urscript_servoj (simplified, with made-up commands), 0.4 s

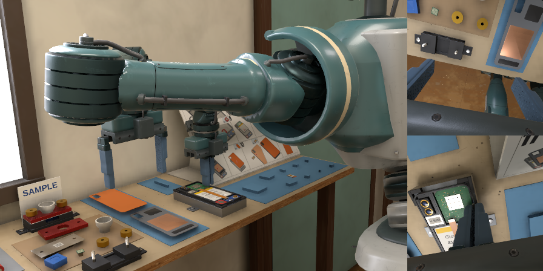R joints 87 7 -101 85 -91 78 -101, 438 35 39, -1 0 -100, -1 -100 0, 3. L joints 126 79 -121 129 -82 89 -132, 335 322 154, 0 0 -100, 0 -100 0, 110. Torso joints 353. Base. Camera -340 779 415, 71 -67 -23, -69 -72 -4
right: servoj([1.5232, 0.1284, -1.7641, 1.4849, -1.5947, 1.3656, -1.7692])
right: rq_move(249)
left: servoj([2.2001, 1.3825, -2.1149, 2.2442, -1.4392, 1.5586, -2.3105])
left: rq_move(0)
set_torso([0.353])
set_base([0.000, 0.000, 0.0000])

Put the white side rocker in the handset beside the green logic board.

right: servoj([1.5249, 0.1288, -1.7631, 1.4860, -1.5934, 1.3668, -1.7688])
right: rq_move(235)
set_base([0.000, 0.000, 0.0003])
